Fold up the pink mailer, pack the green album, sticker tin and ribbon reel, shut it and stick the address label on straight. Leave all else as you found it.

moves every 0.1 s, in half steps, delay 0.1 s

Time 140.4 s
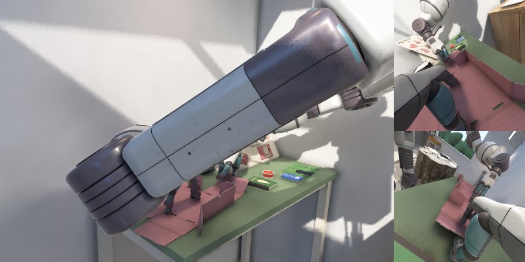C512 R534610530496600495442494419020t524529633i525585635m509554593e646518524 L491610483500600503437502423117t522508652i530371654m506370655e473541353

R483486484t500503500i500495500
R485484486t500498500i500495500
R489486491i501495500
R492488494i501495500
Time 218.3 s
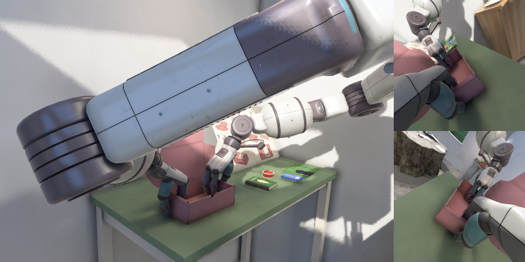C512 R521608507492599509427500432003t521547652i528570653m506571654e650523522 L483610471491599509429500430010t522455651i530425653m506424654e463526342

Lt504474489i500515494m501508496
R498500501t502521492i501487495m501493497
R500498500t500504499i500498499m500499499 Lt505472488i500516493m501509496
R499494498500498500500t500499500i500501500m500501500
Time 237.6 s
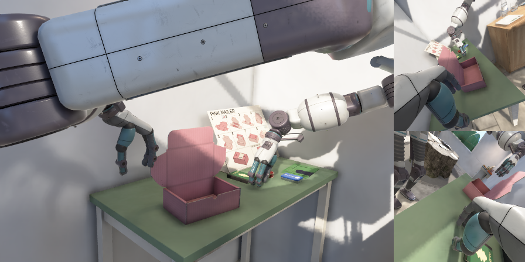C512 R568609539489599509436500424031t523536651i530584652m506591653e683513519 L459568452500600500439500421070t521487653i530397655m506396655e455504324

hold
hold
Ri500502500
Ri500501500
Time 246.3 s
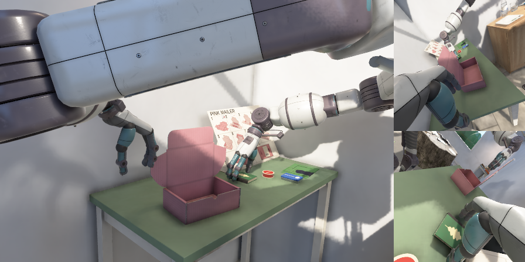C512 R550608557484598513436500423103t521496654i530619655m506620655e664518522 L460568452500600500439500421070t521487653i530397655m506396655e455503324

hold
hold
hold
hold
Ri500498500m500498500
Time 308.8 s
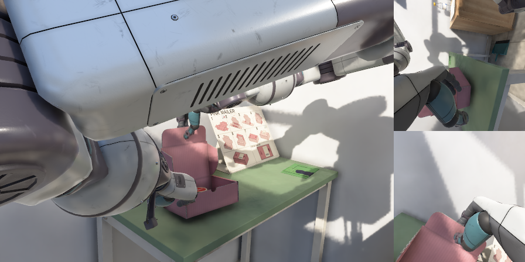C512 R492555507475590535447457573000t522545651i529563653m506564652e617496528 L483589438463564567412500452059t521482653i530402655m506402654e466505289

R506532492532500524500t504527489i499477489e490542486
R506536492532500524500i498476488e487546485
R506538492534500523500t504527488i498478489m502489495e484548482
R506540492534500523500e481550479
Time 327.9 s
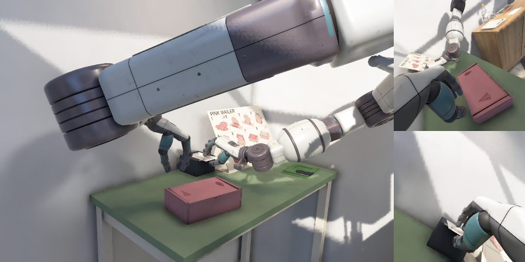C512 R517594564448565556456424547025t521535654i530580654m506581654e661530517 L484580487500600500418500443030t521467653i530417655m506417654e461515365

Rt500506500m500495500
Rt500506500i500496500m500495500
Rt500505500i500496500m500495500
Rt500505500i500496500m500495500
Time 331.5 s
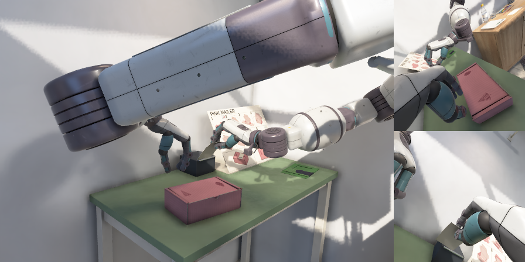C512 R522570532449564558458423548000t522550653i530568654m506567654e669525518 L484580487500600500418500443030t521467653i530417655m506417654e461515365

R484490392501506502500e452548481
R479498391500506500500e442556476
R474496393502506501500e434558470
R473502391502506501500e429560465
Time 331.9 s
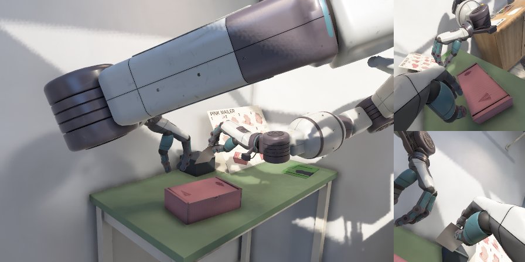C512 R518567511451563561461422549000t522550653i530568654m506567654e660534514 L484580487500600500418500443030t521467653i530417655m506417654e461515365

R474506393502506501500e427562460
R474506399502506501500e430558456
R478512406502506501500e436554455
R486524427503504503500
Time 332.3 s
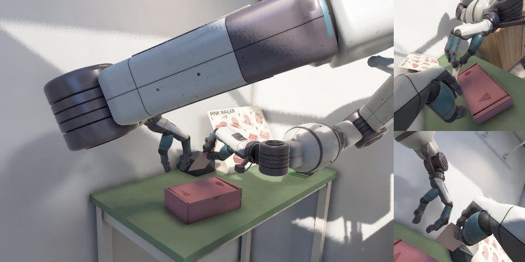C512 R513569490453561564464421550000t522550653i530568654m506567654e646546507 L484580487500600500418500443030t521467653i530417655m506417654e461515365

R496536447506502505500
R503544468507500504500
R504542478507500504500e494520481
R503530489
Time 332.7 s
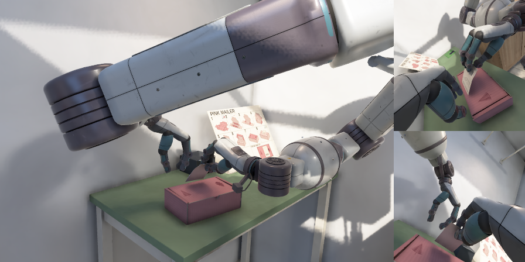C512 R512576480453558567466418547000t522550653i530568654m506567654e640555499 L484580487500600500418500443030t521467653i530417655m506417654e461515365

hold
hold
hold
hold
R499502504 L523508508
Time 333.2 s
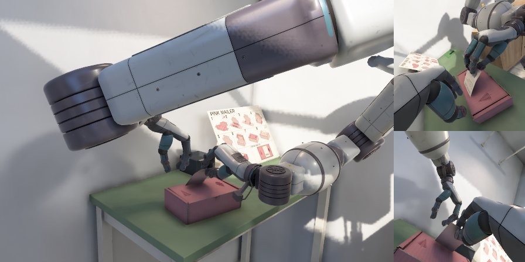C512 R512578479452556567467417546000t522550653i530568654m506567654e639556498 L484580487500600500418500443030t521467653i530417655m506417654e461515365

R496502507501502502500 L546514513
R495506510502504501500 L562520517
R495510506503504503500m500499500 L560520517
R500518500505502503500 L558520518
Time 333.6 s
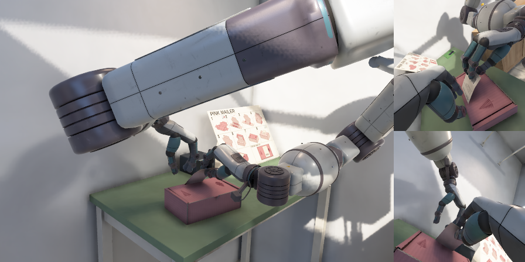C512 R512579480453556568468417546000t522550653i530568654m506567654e639556498 L491582489500600500418500443030t521467653i530417655m506417654e462517367

R506528492507500504500 L553522515e510512518
R509534487511500509500 L539524511e508510514
R509538487514500510500 L527530506e509512508
R505536490516500510500 L513532500
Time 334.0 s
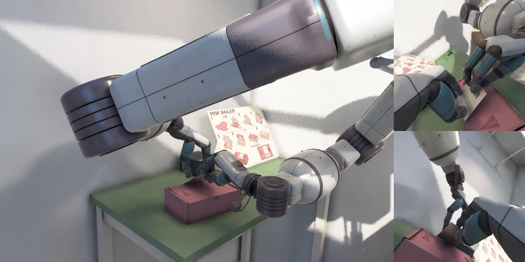C512 R512583479452550572472414542000t522550653i530568654m506568655e639559495 L502587492500600500418500443030t521467653i530417655m506417654e464520371

R504532493513500509500 L504532499
R503522495 L499526498
R501510498502500501500 L500520500
L500518500
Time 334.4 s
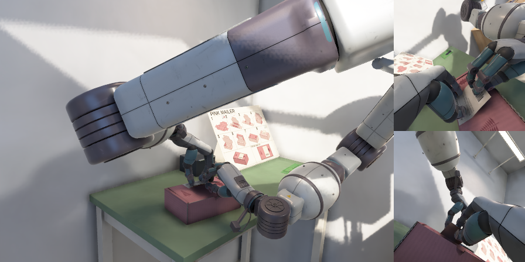C512 R513589478449541575477409534000t522550653i530568654m506568655e638562492 L503593492500600500418500443030t522467653i530417655m506417654e466523371

L500524500t499500500
hold
L499524498
hold
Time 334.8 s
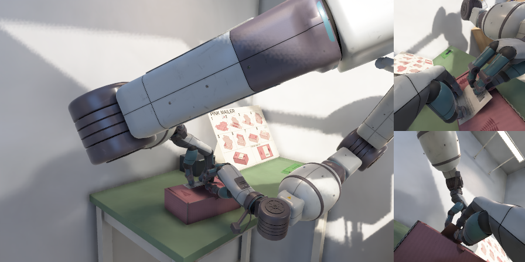C512 R513590477449541576477409534000t522550653i530568654m506568655e638562491 L504593492499600500418499443030t522468653i530417654m506417654e466523372

Lm499499501
Lt498499500
R497494505493500496500t500502499i500499500m500499500e499492509 L498522499501500498500
R494490508481500487500t500501500i500499500m500499500 L498516499
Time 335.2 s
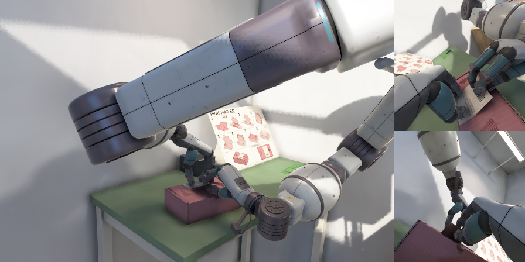C512 R513590477449541576477409534000t522550653i530568654m506568655e638562492 L504593492499600500418499443030t522468653i529417654m505417654e466523372

R493484511471500482500t500499500i500501500m500501500 L498514499
R493486512468500478500 Lt498499500i501499500m500499501
R491486513468500476500t500499500i500502500m500502500e504482520
R491488513468500476500t500498500i500502500m500502500e498482521
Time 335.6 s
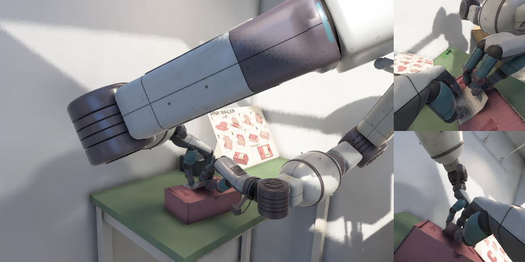C512 R513588479456561566466421551000t523549653i530569654m506569655e640560494 L503593492500600500418500443030t522467653i530417654m505417654e466523371

R491490513466500477500t499494500i500505500m500505500e495482518 L498514501m500499501
R491494513466500477500t499488500i500509501m500508500e496484516
R491494513468500478500t498485500i500511501m500509500e494484514 Li500500501
R495498510468500478500t498487499i500507500e491486513 Lm501498501
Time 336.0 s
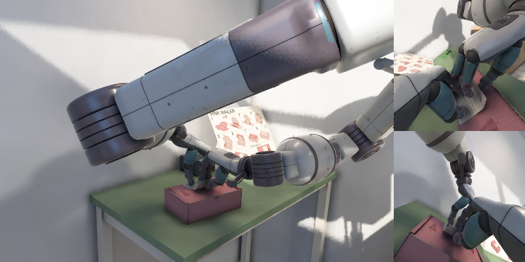C512 R512587480467581549454441567015t522540653i530576654m506576655e639556498 L503593492500600500418500443030t522467653i530416654m505417655e466523371

R496500507468500478500t498491499i500502500e491488511
R499498502471500480500 Lt497499500
R503498495476500482500t498497500 Li500499500m500498500
R507496489479500486500
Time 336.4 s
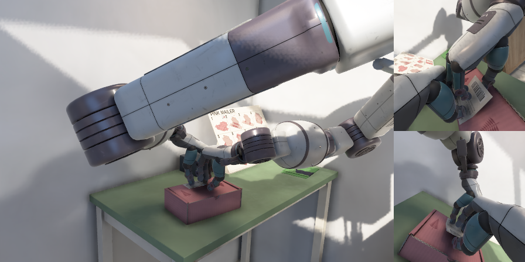C512 R511588481480593531448463577027t522533652i530581655m506580655e638554500 L503593492501600500418501443030t522467653i530417655m507417655e466523371

R510492484484500490500t498498501 L499514498500500500500m499499500
R512492484t500503501 Lt497501500
R523488487t501505501e510496505
R541476492t501505500e526490511 L498514501i500500499
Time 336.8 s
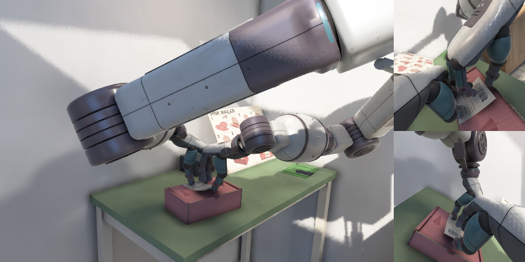C512 R514587477485596522446473580028t521532653i530580655m506580655e637554500 L503593492500600500418500442030t521466653i530416655m506416654e466523371

R557466503e546482520 L498508501
R571464514e561476523 L498494501m500501501
R579464532e578464531 L509486487t498502500
R585464547e594452534 L526484463t500502500m500501500
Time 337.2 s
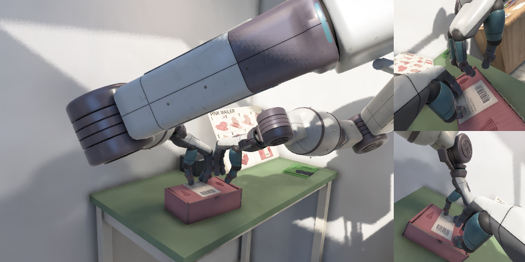C512 R526580478484596523446473580024t521536653i530580655m506580655e645551503 L503592492500600500418500442030t519467653i530417654m506416655e466523371

R588464557e604440533 L534496452t502501500
R591466558e610434531 L525512465t502500500
R591466558e611426527 L509520487
R591470560e613418522 L503528497i500500501
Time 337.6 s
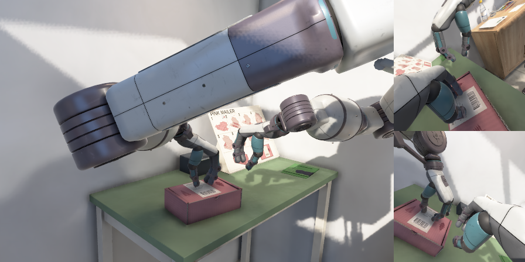C512 R544572488484596523446472579024t521536653i530580655m506580655e666539510 L508591485500600501418500442031t521468653i530417654m506417655e464523365

R570474550e590430512 L501522502
R535486527e545462505 Lt500499500
Re511492501 L502506499
L499492498t499498500
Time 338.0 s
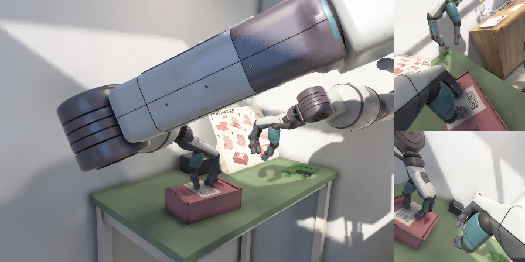C512 R556568496484596523446473579024t521536653i530580655m506580655e684526513 L508593485500600500418500442031t522469653i530417655m506417654e465523365

L509484487
L526482463
L536494453e491494463
L523510466
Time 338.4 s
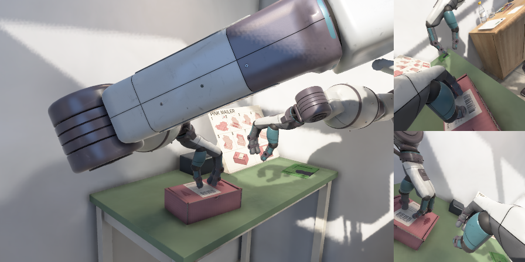C512 R556568496485596523446473580024t521536653i530580655m506580655e683526513 L512591481500600500418500442030t521467653i530417655m506417655e463523362

L509520487
L501528498
L499522502
L498514501
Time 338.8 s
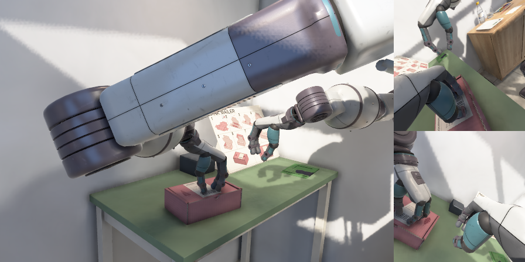C512 R556568496485596523446473580024t521536653i530580655m506580655e683526513 L514593478500600500418500442030t523467653i530417655m506417654e463524358

L499502498t498500500
R500502500 L499482498
L490460495500498500500
L476444489500494500500
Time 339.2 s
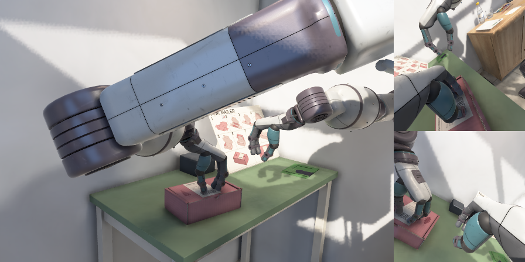C512 R556568496485596523446473580024t521536653i530580655m506580655e683527513 L514591477500600500418500443030t521467653i530417655m506417655e463523358

L456444474500490500500
L438450460499488498500e479464444
L421452455500486500500e478460434
L418454452500484500500e481462431
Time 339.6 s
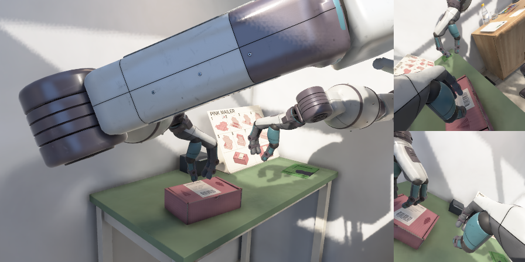C512 R556568496485596523446473580024t521536653i530580655m506580655e683526513 L503580472500600500423500437030t521467653i530417655m506417655e459517351

L418456452499484498500e485466431
L419454454499484498500
L421452455498484501500
L421454453498484501500
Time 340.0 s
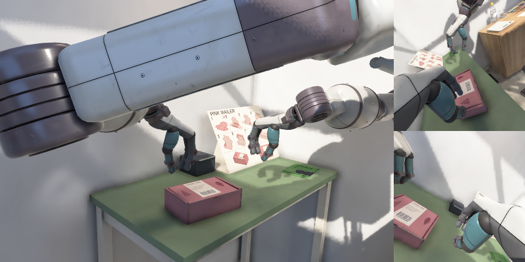C512 R556568496485596523446473580024t521536653i530580655m506580655e683526513 L487570462500600501430501428030t521467653i530417655m506417655e456510336

L436462463500486500500
L465482481
hold
hold
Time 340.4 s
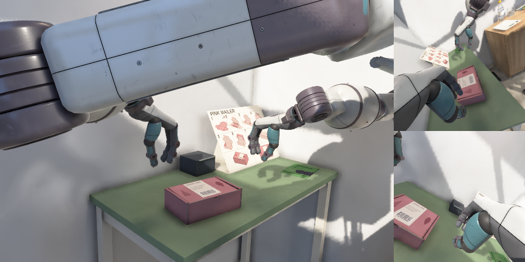C512 R556568496485596523446473580024t521536653i530580655m506580655e683526513 L476564456500600501436501423030t521467653i530417655m506417655e455505327

hold
hold
hold
hold
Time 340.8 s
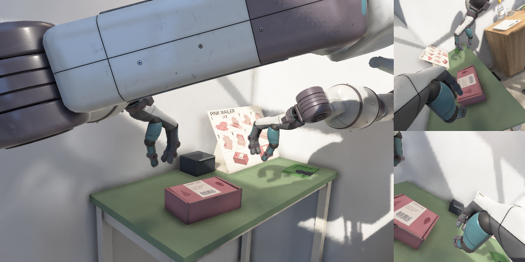C512 R556568496485596523446473580024t521536653i530580655m506580655e683526513 L477564457500600500436500423030t521467653i530417655m506417655e455505327

hold
hold
hold
hold
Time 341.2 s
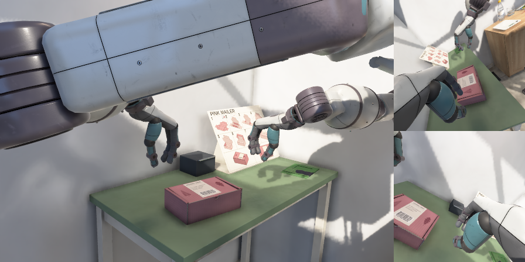C512 R556568496485596523446473580024t521536653i530580655m506580655e683526513 L476564457500600500436500423030t521467653i530417655m506417655e455505327

hold
hold
hold
hold
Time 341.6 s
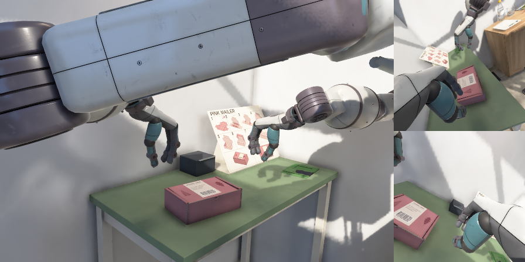C512 R556568496485596523446473580024t521536653i530580655m506580655e683526513 L476564456500600500436500423030t521467653i530417655m506417655e455505327

done
